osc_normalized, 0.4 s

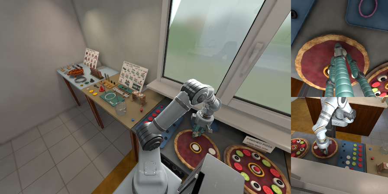R -2 -476 55, 0 1 -100, -13 -99 -1, 40. Base. Camera -5 103 761, 51 -59 -63, -76 -65 0

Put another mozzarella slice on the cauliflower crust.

[-0.007, -0.004, -0.087, -0.004, -0.014, 0.001, 0.25, 0.000, 0.000, 0.000]
